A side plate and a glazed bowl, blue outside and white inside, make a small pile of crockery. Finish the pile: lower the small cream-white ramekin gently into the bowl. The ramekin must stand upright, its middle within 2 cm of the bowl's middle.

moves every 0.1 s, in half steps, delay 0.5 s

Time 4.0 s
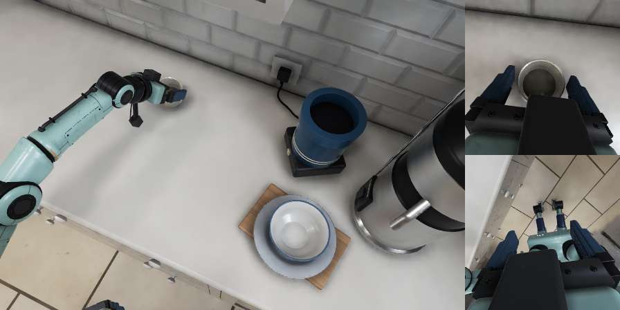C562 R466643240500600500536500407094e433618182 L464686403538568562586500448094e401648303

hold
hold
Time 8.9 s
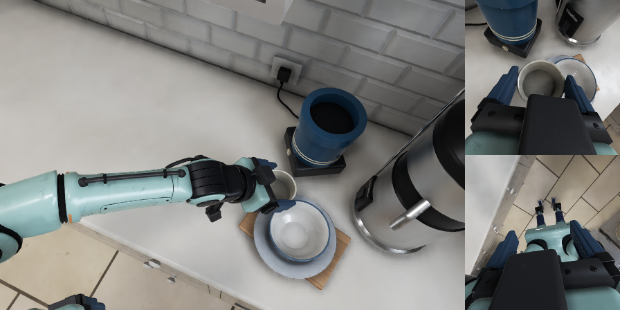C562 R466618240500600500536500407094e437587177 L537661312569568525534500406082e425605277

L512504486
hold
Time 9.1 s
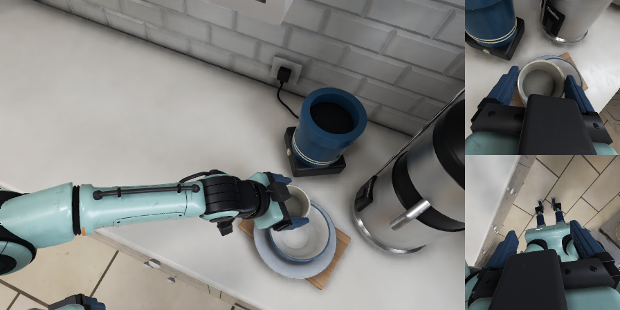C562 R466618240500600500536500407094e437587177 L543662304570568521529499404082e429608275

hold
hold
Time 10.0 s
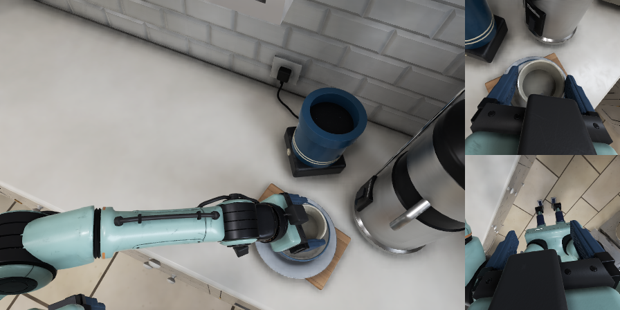C562 R466618240500600500536500407094e437587177 L550665295571568520528499404082e435612270

L500534500501500502500
L500528500
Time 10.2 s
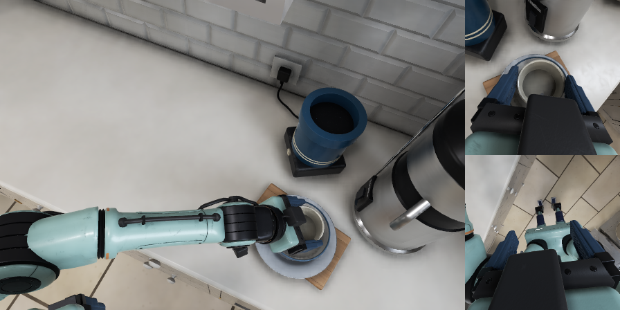C562 R466618240500600500536500407094e437587177 L550669296571568520528499404082e436613270

L500522500
L500516500
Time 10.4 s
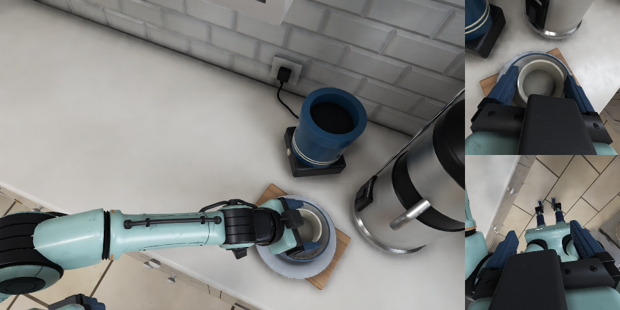C562 R466618240500600500536500407094e437587177 L550672296571568520528499404082e437614270

L500510500
L500506500
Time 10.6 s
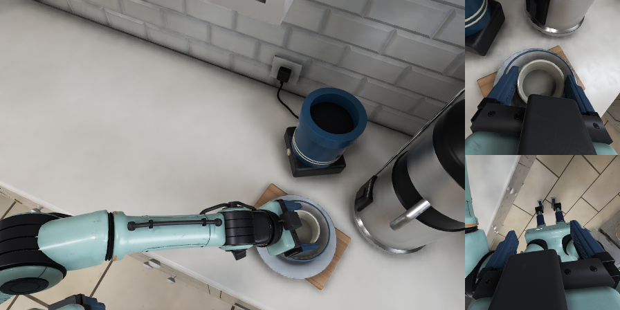C562 R466618240500600500536500407094e437587177 L549676296571568520528499404082e437614270

hold
hold
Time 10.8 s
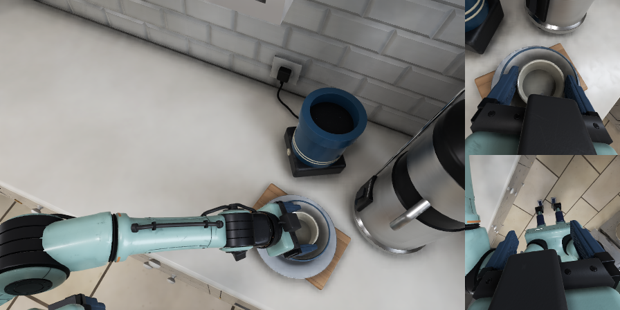C562 R466618240500600500536500407094e437587177 L549678296570568520528500404082e438615270

L500502500500500500514
L500502500500500500507
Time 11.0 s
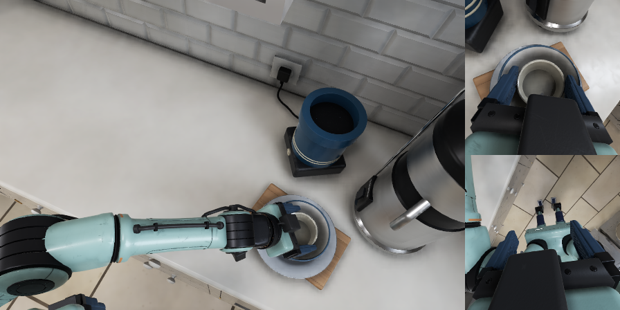C562 R466618240500600500536500407094e437587177 L549680296570568520528500404082e438616270

hold
hold
L500498500
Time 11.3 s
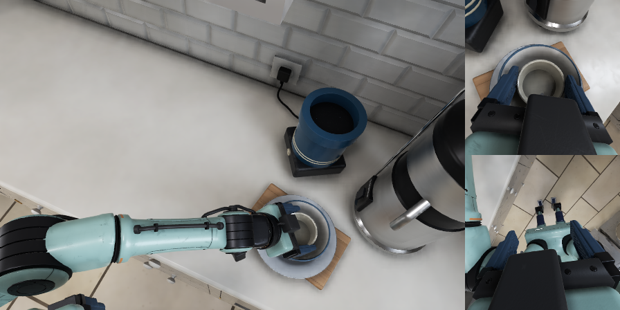C562 R466618240500600500536500407094e437587177 L549680296570568520528500404082e439616270

L496480500
L488456497
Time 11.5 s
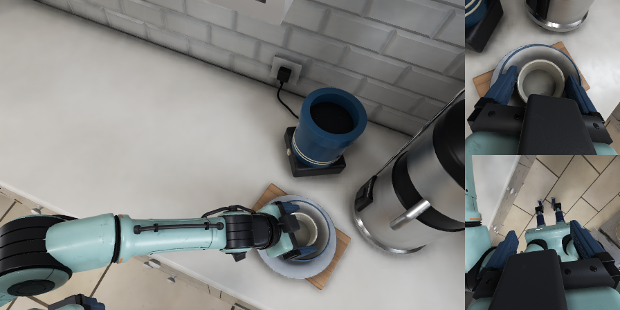C562 R466618240500600500536500407094e437587177 L549680296570568520528500404094e439616270

L475426491
L460406487500500500505
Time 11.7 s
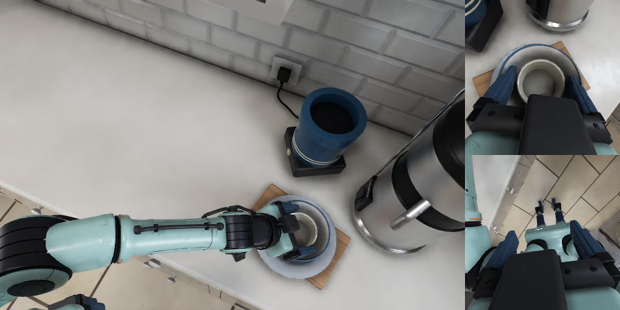C562 R466618240500600500536500407094e437587177 L549680296570568520528500404089e439616270

L443398483
L433402481
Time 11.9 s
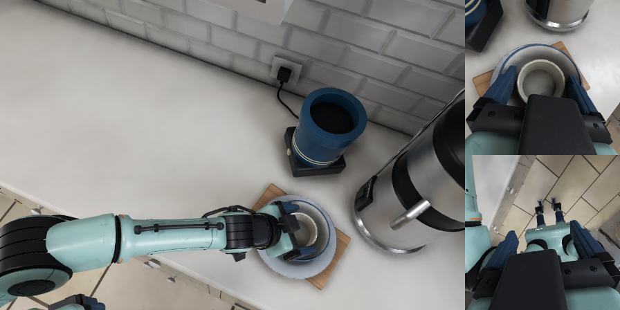C562 R466618240500600500536500407094e437587177 L549680296570568520528500404089e439616270

L436418482
L445436484
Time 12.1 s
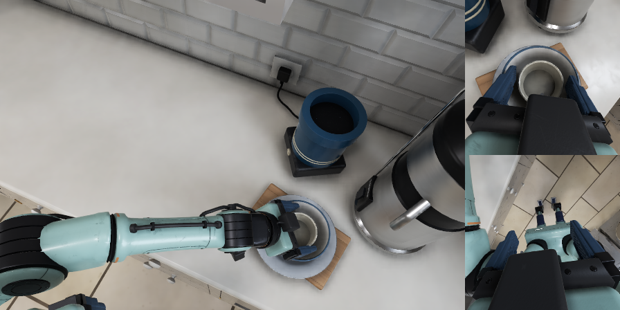C562 R466618240500600500536500407094e437587177 L548676296570568520528500404089e438615270

L465460489
hold
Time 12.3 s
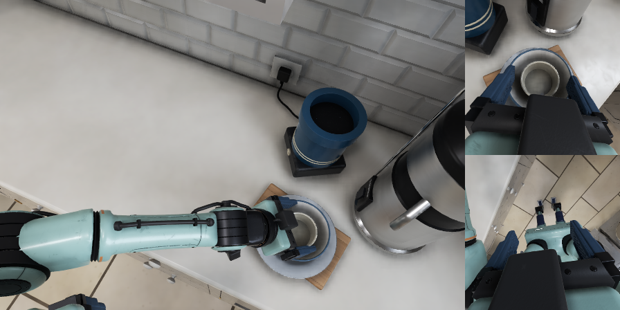C562 R466618240500600500536500407094e437587177 L545669295570568520528500404094e434610269

hold
hold
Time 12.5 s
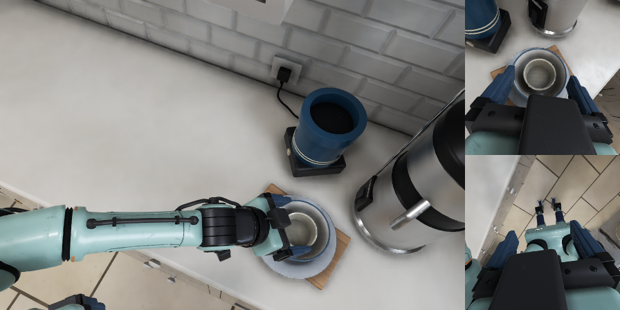C562 R466618240500600500536500407094e437587177 L540661293571568520528500404094e428604268

hold
hold
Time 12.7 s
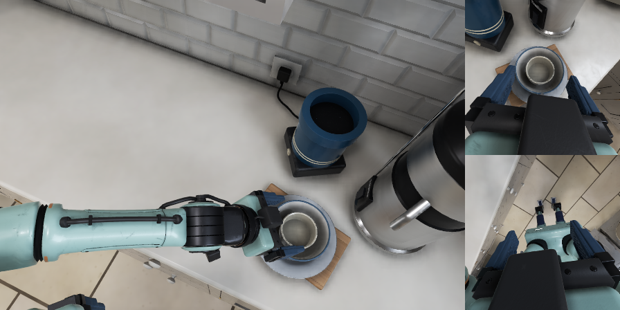C562 R466618240500600500536500407094e437587177 L535656292571568520528500404094e423599268

hold
L500500500
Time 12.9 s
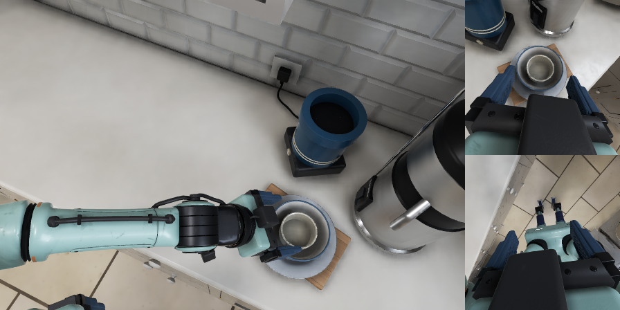C562 R466618240500600500536500407094e437587177 L534654291570568520528500404094e421598268

hold
hold
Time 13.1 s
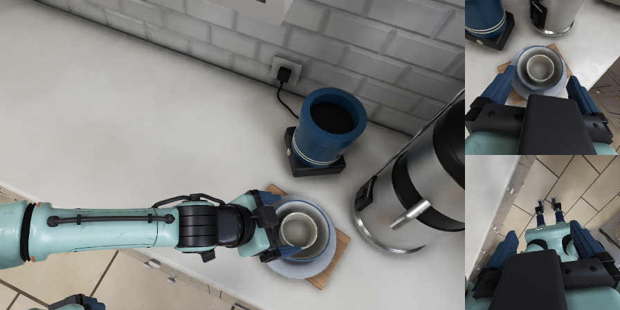C562 R466618240500600500536500407094e437587177 L534654291570568520528500404094e420597268

hold
hold
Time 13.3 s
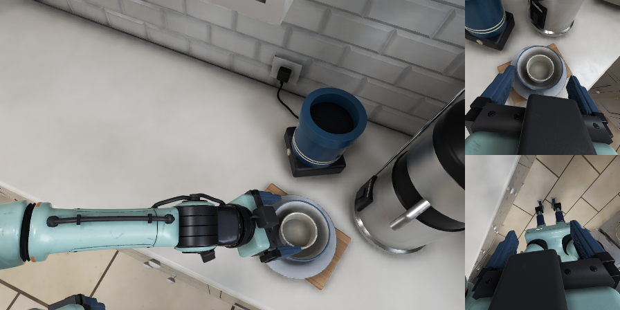C562 R466618240500600500536500407094e437587177 L534654291570568520528500404094e420597268

hold
hold
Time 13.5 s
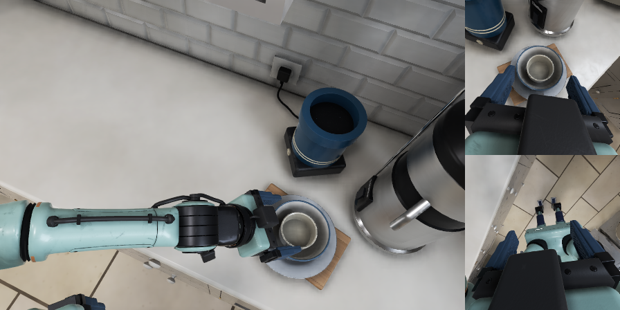C562 R466618240500600500536500407094e437587177 L534654291570568520528500404094e420597268

hold
hold
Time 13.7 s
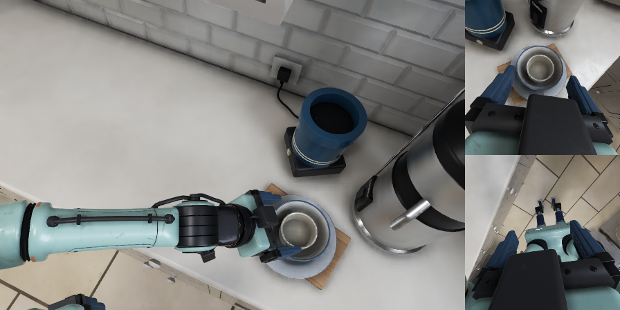C562 R466618240500600500536500407094e437587177 L534654291570568520528500404094e420597268

done
